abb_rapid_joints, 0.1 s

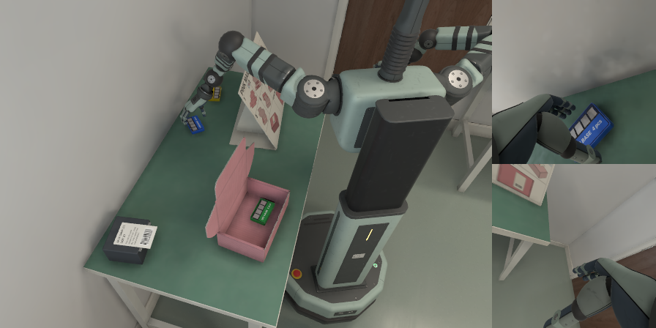R joints 116 60 54 127 45 21 -51, 455 -210 905, -2 1 -100, 94 34 -2, 81, tips 13 -10 103, 18 85 105, 3 89 105, -11 90 102. L joints 114 46 10 79 60 -2 48, 397 584 821, 0 0 -100, 33 -94 0, 75, tips 13 4 104, 17 -82 105, 3 -83 105, -10 -84 102. Torso joints 723. Base. Camera -738 492 1830, 65 -7 -76, -11 -99 0
T_ROB_R: MoveAbsJ [116.3,60.4,54.0,127.1,44.5,21.3,-51.0], vmax, fine, tool0;
T_ROB_R: g_MoveTo 80.6;
T_ROB_R: Set_thumb [13.0,-10.3,103.3];
T_ROB_R: Set_index [17.5,85.5,105.4];
T_ROB_R: Set_middle [3.1,89.4,105.1];
T_ROB_R: Set_ring [-10.7,90.5,102.4];
T_ROB_L: MoveAbsJ [114.3,46.1,10.3,79.4,59.7,-2.3,47.8], vmax, fine, tool0;
T_ROB_L: g_MoveTo 74.5;
T_ROB_L: Set_thumb [12.7,4.2,104.4];
T_ROB_L: Set_index [17.2,-82.5,105.2];
T_ROB_L: Set_middle [3.2,-83.3,105.2];
T_ROB_L: Set_ring [-10.4,-84.3,102.2];
Set_torso [723.3];
Set_base [0.0,0.0,0.0];

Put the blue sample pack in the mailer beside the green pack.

T_ROB_R: MoveAbsJ [116.3,60.5,54.0,127.2,44.5,21.3,-51.0], vmax, fine, tool0;
T_ROB_R: Set_thumb [13.1,-10.1,103.4];
T_ROB_R: Set_index [17.7,88.8,103.7];
T_ROB_R: Set_middle [3.2,88.8,104.9];
T_ROB_R: Set_ring [-10.6,89.6,102.4];
T_ROB_L: MoveAbsJ [110.5,45.7,11.2,77.7,57.7,-1.9,48.9], vmax, fine, tool0;
T_ROB_L: g_MoveTo 65.7;
T_ROB_L: Set_thumb [12.7,-1.3,104.4];
T_ROB_L: Set_index [17.2,-77.5,105.2];
T_ROB_L: Set_middle [3.3,-78.3,105.2];
T_ROB_L: Set_ring [-10.4,-79.7,102.2];
Set_base [-0.1,0.0,0.0];
